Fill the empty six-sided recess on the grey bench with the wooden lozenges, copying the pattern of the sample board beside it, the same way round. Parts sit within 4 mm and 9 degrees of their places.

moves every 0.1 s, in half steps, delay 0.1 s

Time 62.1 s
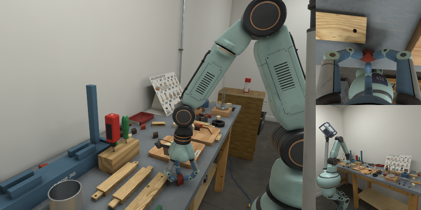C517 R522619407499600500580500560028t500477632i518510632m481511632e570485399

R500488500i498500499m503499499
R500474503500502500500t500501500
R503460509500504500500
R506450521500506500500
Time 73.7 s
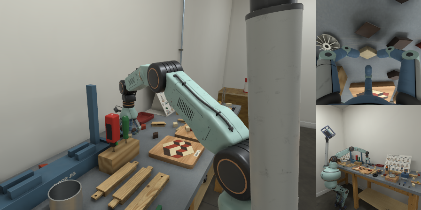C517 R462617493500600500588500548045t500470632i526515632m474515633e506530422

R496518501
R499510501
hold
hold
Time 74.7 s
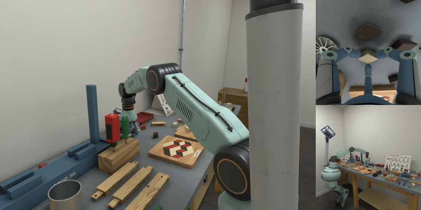C517 R462619493500600500588500548036t500473632i522513632m478513633e506531423

Rt500504500i496498500m504498500
Rt500503500i496498500m504498500
Rt500500501i496498500m504498500
Rt500500499i499499500m502499499
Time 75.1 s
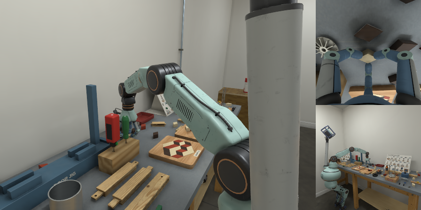C517 R462619493500600500588500548028t500477633i518510633m481511633e506531423

Rt500501498i497498498m504498497
R500496500
R500482500i497499498m503498498
R504468502
R513456505
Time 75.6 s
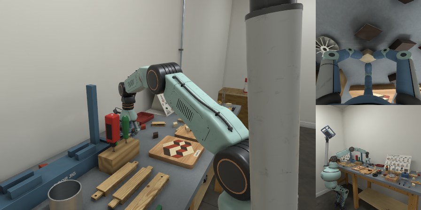C517 R462616493500600500588500548028t500476632i518510633m481510633e506530422

R529454508
R546458514
R567468522
R590478528500498500500
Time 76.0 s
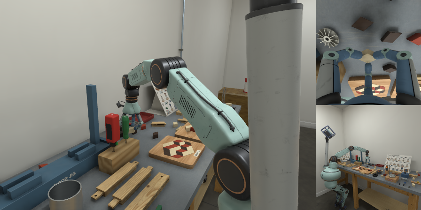C517 R472606496500600500588500548028t500476632i518510633m481510633e512524422

R601488531
R604494534500498500500
R605500533
R604500532499498499500
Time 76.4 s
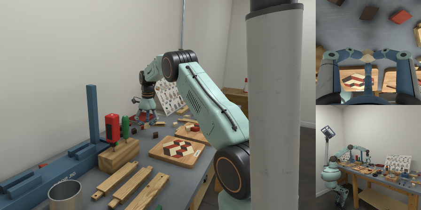C517 R492605503499600500587501550028t500476632i518510633m481510633e522519424

R602500533
R602500533
R602502533501498499500
R605500533
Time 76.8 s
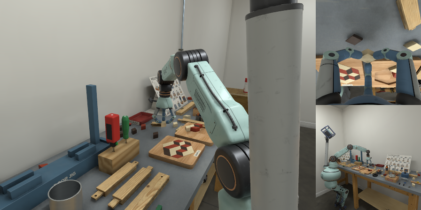C517 R514605510500600500586501550028t500476632i518510632m481510633e532520428

R605500533500498500500
R605500533
R602502533
R601500531501498499500
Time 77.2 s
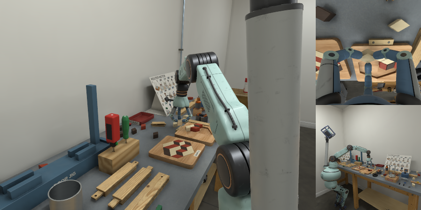C517 R540605518499600500586501552028t500476632i518510632m481510633e543524434

R595502531
R585504527499498499500
R570508522
R552512517
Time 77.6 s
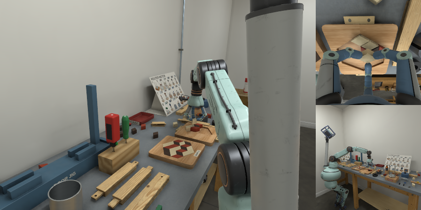C517 R557605523500600499585501553028t500476632i518510632m481510633e553532438

R536512512
R524512508
R513512505
R504510502
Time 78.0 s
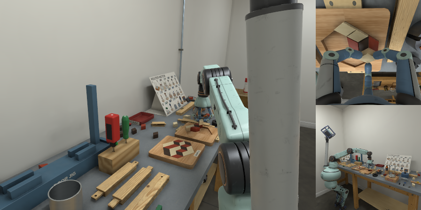C517 R564608526500600499585500553028t500476632i518510632m481510633e556536440

hold
R500502500
hold
hold
R501500499503498500500
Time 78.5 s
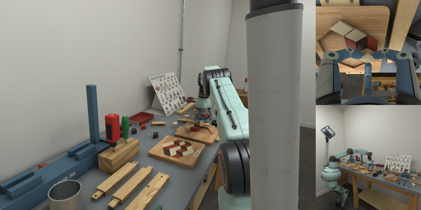C517 R564609526500600500585500553028t500476632i518510632m481510633e556536440

R503504497
R504506496
R503508497
R500510500
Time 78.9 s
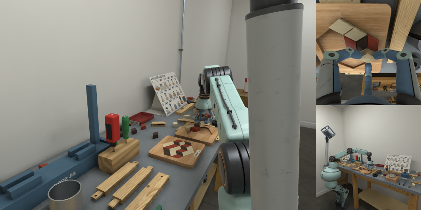C517 R565610525500600501584499554028t500476632i518510632m481510633e556534440

R500512500t500501500i496500497m503498498
R500512500
R500510500
R500510500i498499499
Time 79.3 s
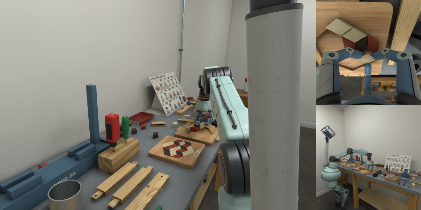C517 R565613525500600501584500554028t500476633i517510631m480510633e556535440

R499512501
R499510501
R499506501
hold
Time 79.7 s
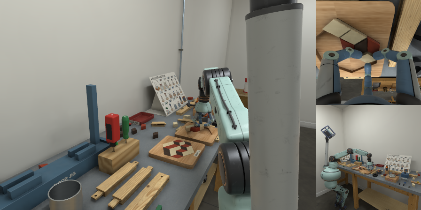C517 R565615526500600501584500554028t500476633i518510631m481510633e556536440

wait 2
Ri499500500m502499499
R500502500t500501500i499500500m501500500
Rt500498500i502501500m498501500
Rt500495500i504502500m496502500
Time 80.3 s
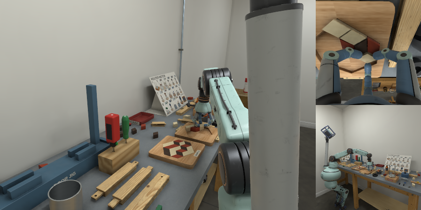C517 R565615526500600501584499554028t500476633i518510632m481510633e556536440

R500496500t500491501i507504500m493504500
R499488499t500492502i507504501m494504500
R492476491500498500500t500497500
R482462481500496500500t500501499m499502500
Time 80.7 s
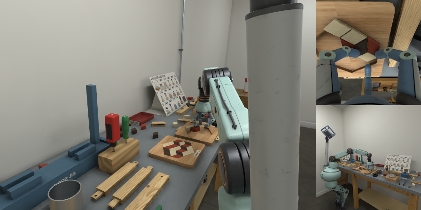C517 R565613525500600501584500554044t500467634i524514632m474514633e555534439

R467442468503492500500t500502499
R453432456503488500500
R438426443503484500500
R427426434503480500500
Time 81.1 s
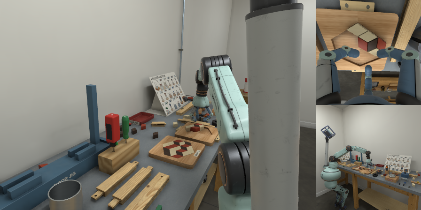C517 R556601517500600503580498560045t500469633i526515632m474515633e549517429

R419428428503476500500
R419436428503474500500
R416440425504472499500
R412444424504470499500
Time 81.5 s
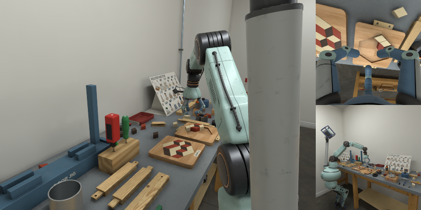C517 R539586502499600507568495573045t500469633i526515632m474515633e540499412

R409448424504468499500
R409452424504468499500
R410456425503468497500
R408458425503470497500
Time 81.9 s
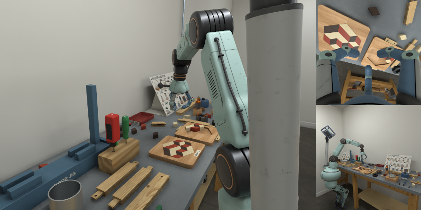C517 R517574483499599512546490588045t500469633i526515632m474515633e534489394

R405460425506470497500
R406462424506470497500
R405464422503472497500
R405468425503474497500
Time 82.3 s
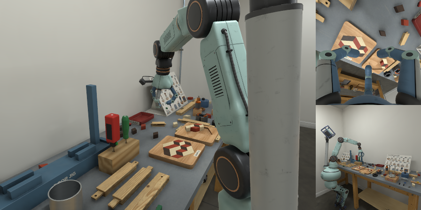C517 R499567468499599516528485595045t500469633i526515632m474515633e532484380

R400470426506474497500
R400474426506476497500
R399478428504480499500
R398484429503484497500
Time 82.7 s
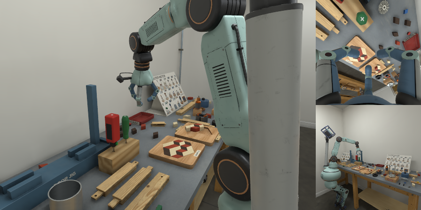C517 R478560452499598520510480598045t500469633i526515632m474515633e531482372

R395490432503490500500
R393498433503496500500
R396506439501498501500
R394518446
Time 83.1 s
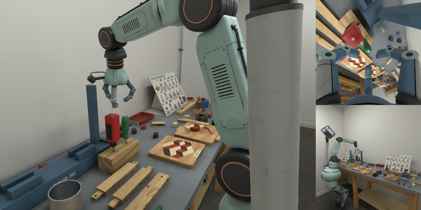C517 R455558437499597523503477597045t500469633i526515632m474515633e523485372

R393532450501500501500
R392546456
R395560464
R399572471
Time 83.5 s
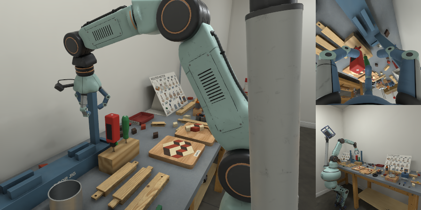C517 R429568425499597524503476597045t500469633i526515632m474515633e508493375

R404582477
R407588483
R413594486
R417596490
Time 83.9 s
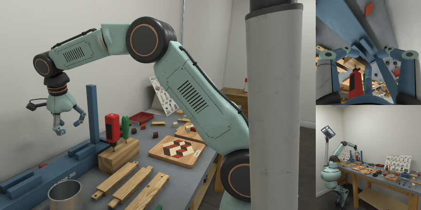C517 R412583421499597523503477597045t500469633i526515632m474515633e490508378

R428588494
R444574495
R460556499
R473540501
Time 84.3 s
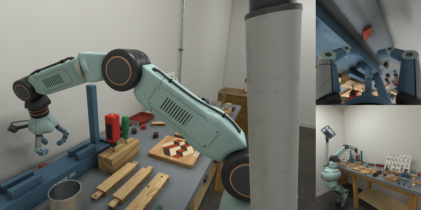C517 R396602419499597523503477597045t500469633i526515632m474515633e478523379

R483524502
R490514501
hold
hold
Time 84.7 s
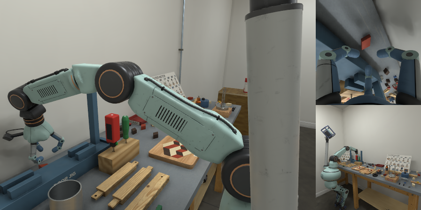C517 R394606419498597523503477597045t500469633i526515632m474515633e476527379

R500500500
hold
hold
R497508503496500501500
R494518503492500500500
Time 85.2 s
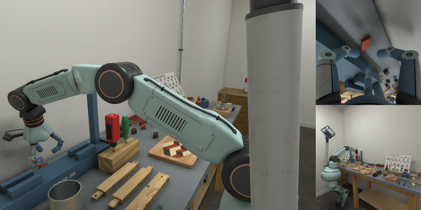C517 R393606419498597522503478597045t500469633i526515632m474515633e476528380

R493528504490502498500
R490532504490502498500
R491530503490500498500
R496526501493500498500
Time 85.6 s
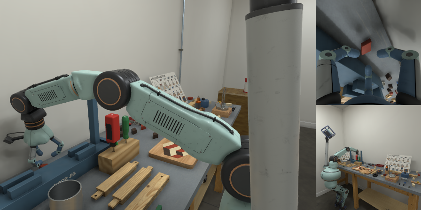C517 R392612420499599515504485599045t500469633i526515632m474515633e473536383

R499518501
R499512501
hold
hold
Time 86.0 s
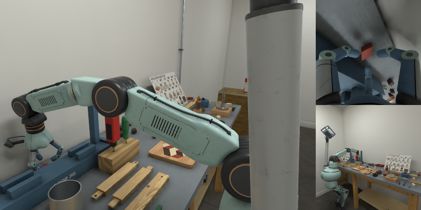C517 R391615420500599514504486599045t500469633i526515632m474515633e472538383

hold
R501512499500502500500
R501522499
R501520499
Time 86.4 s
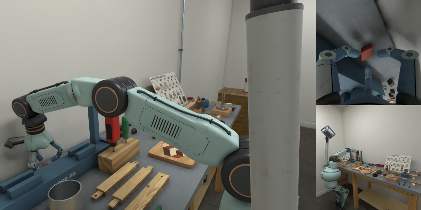C517 R392617420500599514505486599045t500469633i526515632m474515633e472539383

R500510500
R500504500
hold
hold
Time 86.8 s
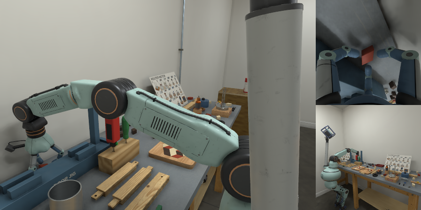C517 R391619420500599514505486599045t500469633i526515632m474515633e472539383

hold
Rt500503500i496498500m504497500
hold
Rt500505500i496498500m505497500
Rt500505500i496498500m505498500
Rt500504500i496498500m505498500
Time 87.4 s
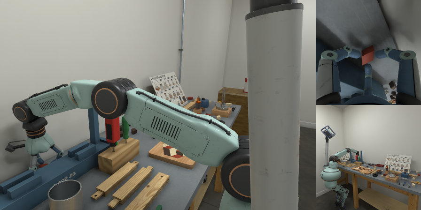C517 R391619420500599514505486599035t500474633i522513632m478512633e472539383

Rt500503500i496497500m505497500
Rt500503500i496497500m504497500
Rt500499500i500499500m500499500
Rt500501499i497498498m503498498
Rt500501498m503498497
